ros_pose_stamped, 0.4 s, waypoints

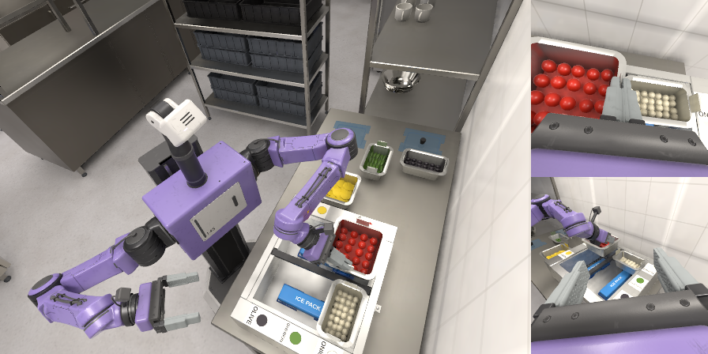R 364 -213 380, 50 85 -16, 86 -48 19, 94. L 530 149 216, 76 28 -58, 34 -94 -1, 3. Base. Camera 715 -164 1072, -54 34 -77, 67 73 -15
right_pose: {position: {x: 0.3645, y: -0.2128, z: 0.3802}, orientation: {x: -0.623, y: -0.437, z: -0.591, w: 0.266}}
right_gripper: {position: 0.0940}
left_pose: {position: {x: 0.5300, y: 0.1489, z: 0.2158}, orientation: {x: -0.877, y: -0.151, z: -0.449, w: 0.083}}
left_gripper: {position: 0.0029}
base: {forward: 0.0000, left: 0.0000, turn_left: 0.000}

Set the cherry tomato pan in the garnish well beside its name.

right_pose: {position: {x: 0.3639, y: -0.2137, z: 0.3805}, orientation: {x: -0.623, y: -0.437, z: -0.591, w: 0.266}}
left_pose: {position: {x: 0.5282, y: 0.1482, z: 0.1738}, orientation: {x: -0.879, y: -0.156, z: -0.445, w: 0.078}}
left_gripper: {position: 0.0000}
